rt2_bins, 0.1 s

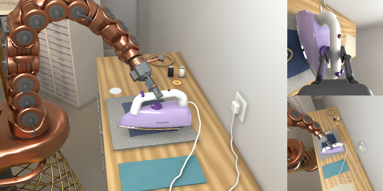R 552 -112 192, 42 -68 -61, -1 -67 74, 28. Camera 335 -1083 838, 14 83 -55, 99 -16 1

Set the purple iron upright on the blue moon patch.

0 128 145 127 128 128 128 254
